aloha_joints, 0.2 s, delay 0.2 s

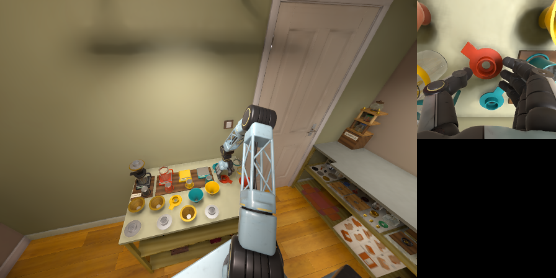R joints 41 56 17 98 -28 30 -79, 662 -325 66, 0 0 -100, 30 95 0, 61, tips 0 -43 176, 30 42 178, 0 42 178, -30 42 178. Torso joints 632. Base. Camera 18 162 1000, 73 -38 -58, -46 -89 0
[0.713, 0.971, 0.295, 1.710, -0.487, 0.532, -1.378, 0.40, 0.000, -0.043, 0.176, 0.030, 0.042, 0.178, 0.000, 0.042, 0.178, -0.030, 0.042, 0.178, 0.632, 0.000, 0.000, 0.000]

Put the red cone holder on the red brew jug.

[0.713, 0.995, 0.287, 1.698, -0.493, 0.519, -1.379, 0.40, 0.000, -0.044, 0.176, 0.030, 0.042, 0.178, 0.000, 0.041, 0.178, -0.030, 0.042, 0.178, 0.632, 0.000, 0.000, 0.000]
